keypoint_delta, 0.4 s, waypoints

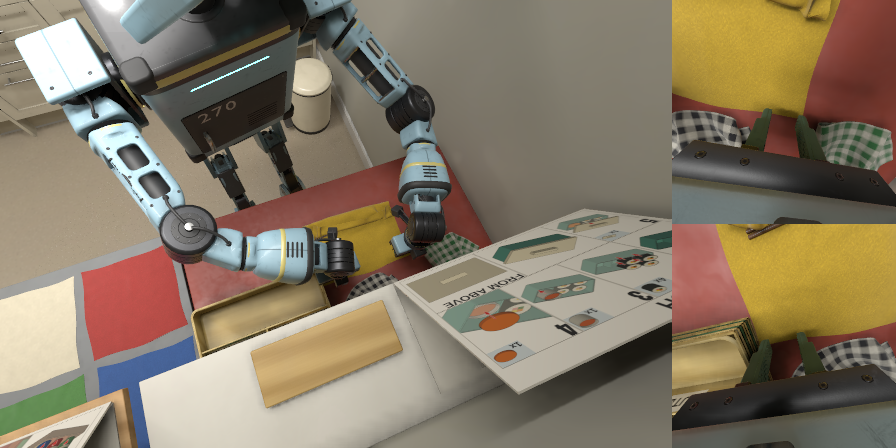R 34 921 169, -1 100 1, 93 0 36, 37. L 236 920 242, -1 100 -1, 94 1 34, 34. Base. Camera 964, 4 94 33, 100 -4 0

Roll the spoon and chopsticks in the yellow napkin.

R500504495503500499503500499 L502504495500500498500500497 B500500500
